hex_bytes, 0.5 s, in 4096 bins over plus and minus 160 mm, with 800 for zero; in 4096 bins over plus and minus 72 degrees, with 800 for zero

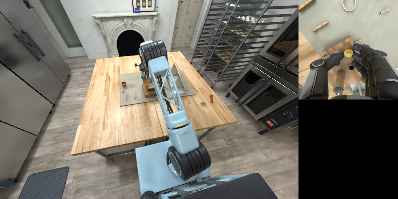R -53 704 903, -1 100 0, 30 0 95, 22, tips 0 -24 176, 30 21 179, 0 21 178, -30 22 178. Base. Camera 1791, 0 77 64, 100 0 0

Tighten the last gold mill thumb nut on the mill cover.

7FC8087F88077FE817E018007FB8048007917FE80081C8018007A4801800800800
